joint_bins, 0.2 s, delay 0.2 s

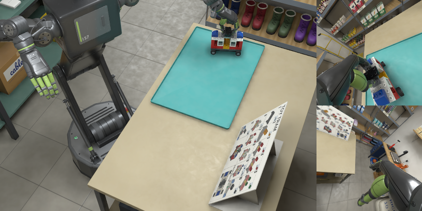R joints 6 114 31 117 -72 79 -142, 368 -324 1263, 0 0 -100, 100 0 0, 96, tips 15 -12 123, 21 106 124, 4 106 125, -13 107 122, -28 104 102. L joints 18 118 -60 106 56 -27 83, 302 639 952, 0 0 -100, -67 -75 0, 26, tips 15 -27 124, 23 -67 125, 7 -67 125, -10 -40 61, -21 -40 55. Torso joints 456. Base. Camera 1391 -532 2323, -52 34 -78, 58 81 -3

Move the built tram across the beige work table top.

128 128 128 128 128 128 128 255 128 128 128 128 128 128 128 128 128 128 128 128 128 128 128 129 128 140 140 126 113 133 29 128 128 128 128 128 128 128 128 128 128 127 127 128 127 127 128 128 128 128
